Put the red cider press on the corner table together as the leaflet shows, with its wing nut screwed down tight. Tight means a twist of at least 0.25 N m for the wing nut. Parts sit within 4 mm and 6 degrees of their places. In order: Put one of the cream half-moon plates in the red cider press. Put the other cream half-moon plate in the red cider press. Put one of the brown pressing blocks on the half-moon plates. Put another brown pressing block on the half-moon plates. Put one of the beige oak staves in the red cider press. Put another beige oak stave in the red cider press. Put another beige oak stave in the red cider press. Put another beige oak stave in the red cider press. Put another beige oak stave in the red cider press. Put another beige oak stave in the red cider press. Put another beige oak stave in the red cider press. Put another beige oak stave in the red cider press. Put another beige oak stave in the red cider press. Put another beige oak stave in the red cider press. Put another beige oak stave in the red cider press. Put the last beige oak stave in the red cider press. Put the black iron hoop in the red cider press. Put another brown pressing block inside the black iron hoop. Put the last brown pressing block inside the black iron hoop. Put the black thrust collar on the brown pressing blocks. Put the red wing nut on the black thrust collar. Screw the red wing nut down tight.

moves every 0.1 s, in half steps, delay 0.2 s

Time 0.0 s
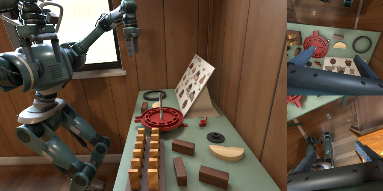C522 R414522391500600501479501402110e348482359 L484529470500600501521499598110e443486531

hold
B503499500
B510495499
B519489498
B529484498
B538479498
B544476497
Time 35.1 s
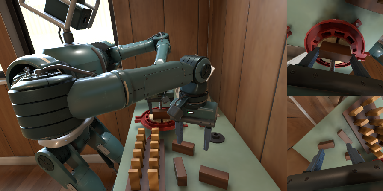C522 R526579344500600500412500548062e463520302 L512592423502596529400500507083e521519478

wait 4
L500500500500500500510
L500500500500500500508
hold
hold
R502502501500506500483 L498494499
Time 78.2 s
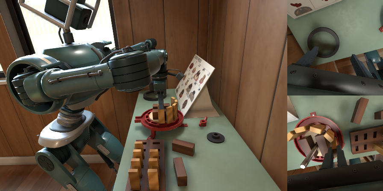C522 R510582413500600500493500400011e489520340 L507578516500600499443499418091e444541551

R500510500
R500510500
R500510500
R500512500
R500512500
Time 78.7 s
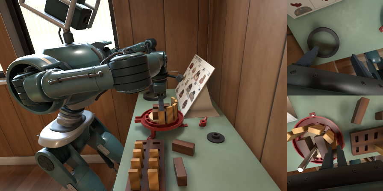C522 R510584413501600500493500400011e490520340 L507578516500600499443499418091e444541551

R500510500
R500510500
hold
hold
R501502498500500500510
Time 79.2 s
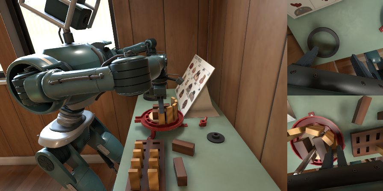C522 R510587413501600500493500400011e490522340 L507578516500600499443499418091e444541551

R501502498500500500509
hold
hold
R500496500
R499476502
R498456499
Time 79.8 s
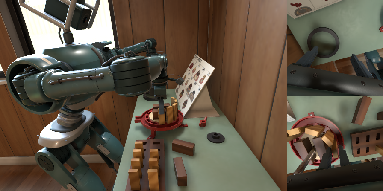C522 R510587412501600500493500400020e490522340 L507578516500600499443499418091e444541551

R492460490
R485474472
R467492443
R451508414499502502506
R440516397
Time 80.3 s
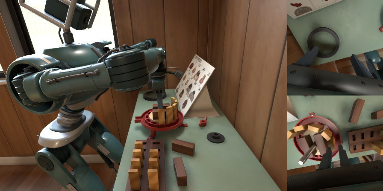C522 R508579410501600500493500400020e488518337 L507578516500600499443499418091e444541551

R435520391e430506394
R436520393500502500500e418504398
R441518403
R454520423499502502500
R468522445
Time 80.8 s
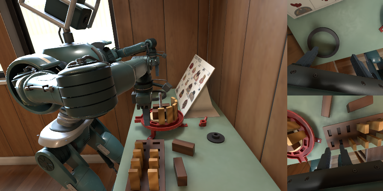C522 R492583382501600500492500400026e471519310 L507578516500600499443499418091e444541551

R484526471
R497528490
R500518500
hold
R500500500
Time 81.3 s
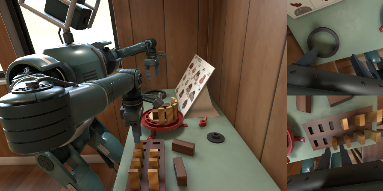C522 R485589370500600500491500400026e459524299 L507578516500600499443499418091e444541551

hold
R500502500
R500516500
R501530498
R501530498
R502524501500500500474
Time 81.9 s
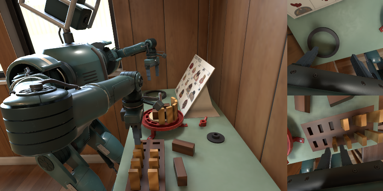C522 R485590370500600500491500400026e460525299 L507578516500600499443499418091e444541551

R502514501
R500506500
hold
hold
R498474499
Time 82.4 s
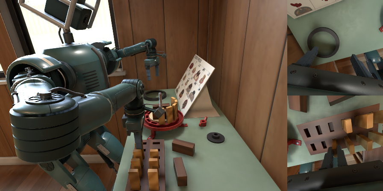C522 R485597370500600500491500400011e460528300 L507578516500600499443499418091e444541551

R500446500
R500428500e493458500
R499426504e496458502
R503440517502502501500e508468510
R507460535502506501500e527474524
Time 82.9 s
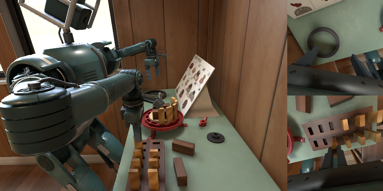C522 R485587370500600500491500400011e459522299 L507578516500600499443499418091e444541551

R515470569500510500500e561474555
R521474603500514500500e585474584
R524474619500518500500e586472600
R522474621501520498500e575474609
R522474621501520498500e561474611
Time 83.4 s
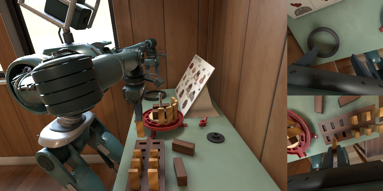C522 R488575385499600500483500401011e471514311 L507578516500600499443500418091e444541551

R527474622503520500500e549476615
R531474622502520501500
R536472619500520500500
R548472612501520498500
R563474601503520500500
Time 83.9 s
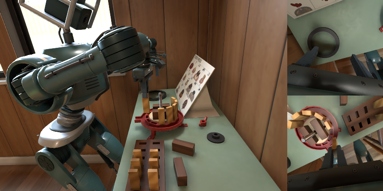C522 R495568418499600499465499406011e488507343 L507578516500600499443500418091e444541551

R582482578503520500500
R594494551501518498500
R580520529501514498500
R557548516501510498500
R534572504
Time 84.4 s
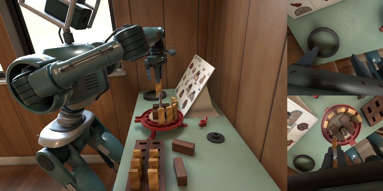C522 R513562443499600499448499415011e490508371 L507578516500600499443500418091e444541551

R514584498
R504568498
R501542498
R498518499
hold
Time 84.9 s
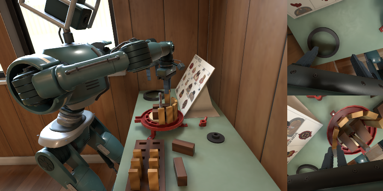C522 R521580445499600500444500417011e492518376 L507578516500600499443499418091e444541551

R501500498
hold
R500500500498500499500
R500502500
R503504500498500496500
R503508500
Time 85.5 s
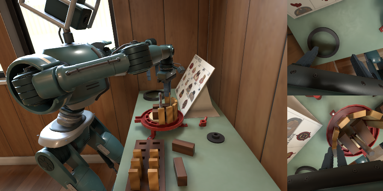C522 R521582445500600500444500417011e492519376 L507578516500600499443499418091e444541551

R500510500
R500510500
R500500500
hold
hold
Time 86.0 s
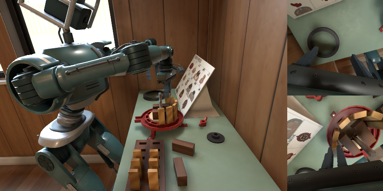C522 R521583445502600499444500417011e492519376 L507577516500600499443500418091e444541551

hold
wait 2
R500496500
R500492500
R500492500
hold
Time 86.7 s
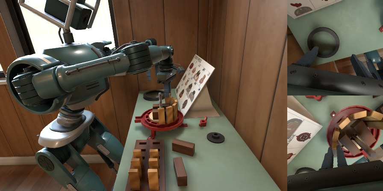C522 R521583445501600499444500417011e492519376 L507578516500600499443499418091e444541551

hold
hold
R500502500
R500506500
R497508500502498501500
R497510500
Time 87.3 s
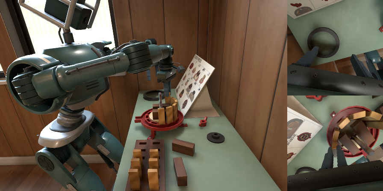C522 R521582445501600499444500417011e492519376 L507578516500600499443499418091e444541551

R500510500500500500500
R500510500
R500510500
R500512500
R500512500
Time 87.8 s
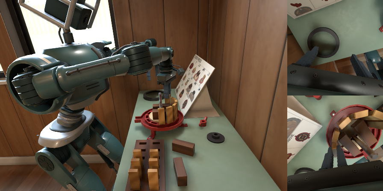C522 R521585445501600499445500417011e492520376 L507578516500600499443499418091e444541551

R500510500
R500506500
R500504500
hold
hold
R500500500
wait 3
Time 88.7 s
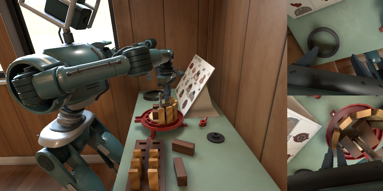C522 R521587445501600499445500417011e492521376 L507578516500600499443499418091e444541551

R500500500500500500510
R500500500500500500509
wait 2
R500490500
R500468500
R501446498
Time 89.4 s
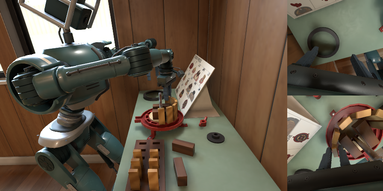C522 R521587445501600499445500417020e492521376 L507578516500600499443499418091e444541551

R502432494
R504436476500496500500
R509464445500490500500
R508494415502486501506
R500514392502484501500
